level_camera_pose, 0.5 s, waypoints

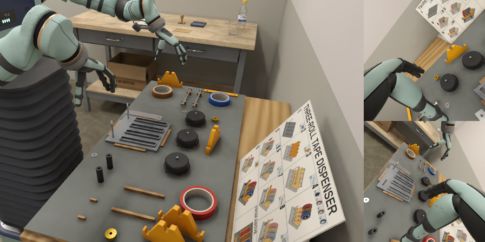R -197 327 611, 0 100 0, 54 0 84, 81, tips 13 -10 103, 18 89 104, 3 90 105. L -26 365 965, 0 100 0, -97 0 25, 81, tips 13 10 103, 18 -89 104, 3 -90 105. Base. Camera 621, 3 54 84, 100 -5 0
R451582403500600500554500584081t500500500i500500500m500500500 L494591491500600500403500525081t500500500i500500500m500500500 B500500500

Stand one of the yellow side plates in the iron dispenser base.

R451608403500600500555500584081 L493617491500600500403500525081
